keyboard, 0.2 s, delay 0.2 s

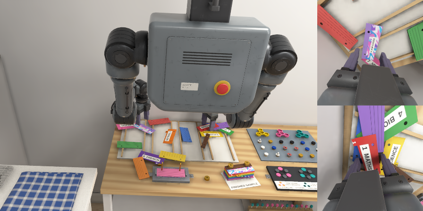R 326 898 1325, 1 100 2, 45 1 -89, 62. L -53 862 1303, 3 100 1, -60 2 -80, 62. Base. Camera 1692, 2 51 86, 100 -5 0

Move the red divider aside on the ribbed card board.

R> x18
